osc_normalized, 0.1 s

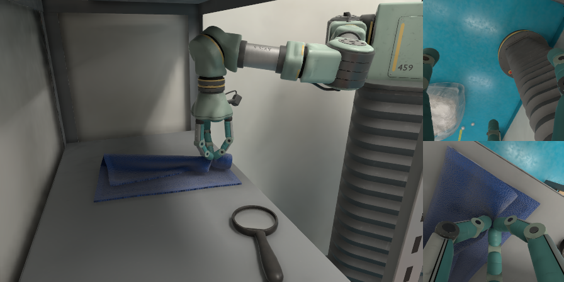R 509 -440 1007, -1 1 -100, 73 69 0, 3, tips 0 -12 146, 7 5 144, -6 5 144. L 418 142 1151, 0 0 -100, 0 -100 0, 142, tips 0 82 147, 71 -41 147, -71 -41 147. Camera 1093 -154 1275, -84 -42 -34, -44 90 0

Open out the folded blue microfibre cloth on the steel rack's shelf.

[-0.007, -0.011, -0.006, 0.000, 0.000, 0.000, 1.00, 0.000, 0.000, 0.000, 0.000, 0.000, 0.000, 0.000, 0.000, 0.000, 0.000, 0.000, 0.000, 0.000, 0.000, 0.000, -1.00, 0.000, 0.000, 0.000, 0.000, 0.000, 0.000, 0.000, 0.000, 0.000]
